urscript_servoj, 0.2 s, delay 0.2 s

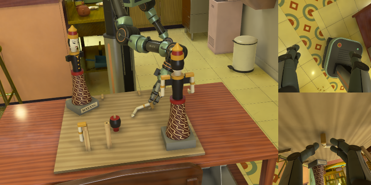R joints 30 22 62 -10 -105 39, 485 -528 881, -29 -43 -85, 61 -77 18, 29, tips 0 -24 146, 12 22 147, -12 22 147. L joints -40 17 72 57 -20 62, 108 339 578, 29 -13 -95, 16 -97 19, 126, tips 0 75 145, 12 -74 147, -12 -74 147. Torso joints 785. Base. Camera 1182 -1568 1571, -53 71 -46, 82 57 -6
servoj([0.5191, 0.3900, 1.0784, -0.1809, -1.8327, 0.6813]) # right
rq_move(197) # right
set_thumb([0.000, -0.024, 0.146]) # right
set_index([0.012, 0.022, 0.147]) # right
set_middle([-0.012, 0.022, 0.147]) # right
servoj([-0.6975, 0.3012, 1.2484, 0.9884, -0.3532, 1.0863]) # left
rq_move(0) # left
set_thumb([0.000, 0.075, 0.145]) # left
set_index([0.012, -0.074, 0.147]) # left
set_middle([-0.012, -0.074, 0.147]) # left
set_torso([0.785])
set_base([0.000, 0.000, 0.0000])

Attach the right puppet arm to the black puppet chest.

servoj([0.4949, 0.4008, 1.0405, -0.1478, -1.7633, 0.6804]) # right
set_index([0.012, 0.023, 0.147]) # right
